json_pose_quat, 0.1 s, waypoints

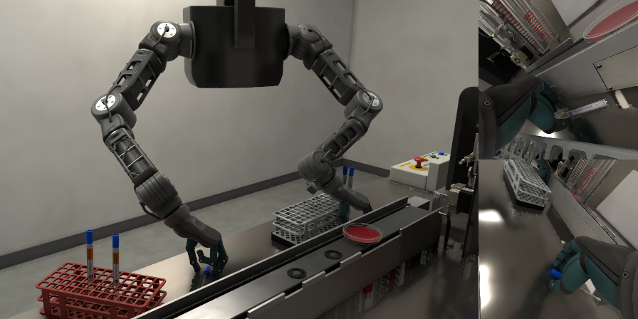R 581 -248 865, 1 2 -100, 45 89 2, 28, tips 15 25 124, 24 68 125, 6 68 126, -10 40 66. L 524 203 873, 1 16 -99, -59 -79 -14, 23, tips 15 -28 124, 21 -66 126, 4 -66 125, -12 -66 122. Base. Camera 1466 -450 1398, -91 29 -28, 30 95 1
{"right": {"position": [0.581, -0.248, 0.865], "rotation": [0.003, 0.230, 0.973, 0.011], "gripper": 0.028, "thumb": [0.015, 0.025, 0.124], "index": [0.024, 0.068, 0.125], "middle": [0.006, 0.068, 0.126], "ring": [-0.010, 0.040, 0.066]}, "left": {"position": [0.524, 0.203, 0.873], "rotation": [0.079, -0.947, 0.311, 0.018], "gripper": 0.023, "thumb": [0.015, -0.028, 0.124], "index": [0.021, -0.066, 0.126], "middle": [0.004, -0.066, 0.125], "ring": [-0.012, -0.066, 0.122]}, "base": [0.000, 0.000, 0.000]}

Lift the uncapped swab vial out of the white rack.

{"right": {"position": [0.581, -0.248, 0.863], "rotation": [0.002, 0.232, 0.973, 0.014], "gripper": 0.029, "thumb": [0.015, 0.023, 0.125], "middle": [0.006, 0.068, 0.125], "ring": [-0.010, 0.040, 0.065]}, "left": {"position": [0.524, 0.203, 0.869], "rotation": [0.079, -0.947, 0.311, 0.017], "thumb": [0.015, -0.027, 0.124]}}
